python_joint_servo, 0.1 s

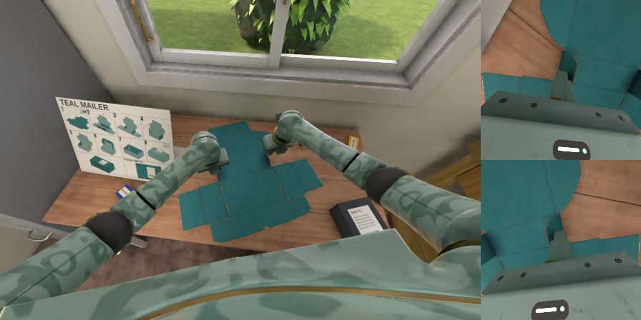R joints 38 28 -46 78 65 -85 50, 525 -211 66, 24 11 -96, 12 -99 -8, 0. L joints 38 4 -55 74 49 -97 88, 485 21 65, 26 -4 -96, 13 -99 8, 0. Torso joints 427. Base. Head -10 56. Camera 109 -13 672, 55 -10 -83, -17 -98 0
right.servo_j([0.660, 0.485, -0.808, 1.353, 1.139, -1.488, 0.878])
right.gripper.move(0.000)
left.servo_j([0.662, 0.077, -0.958, 1.299, 0.860, -1.690, 1.532])
left.gripper.move(0.000)
torso.move(0.427)
base.move(0.000, 0.000, 0.000)
head.move(-0.176, 0.983)

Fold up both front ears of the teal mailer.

right.servo_j([0.607, 0.596, -0.796, 1.449, 1.177, -1.497, 0.876])
left.servo_j([0.572, 0.178, -0.940, 1.493, 0.888, -1.807, 1.594])
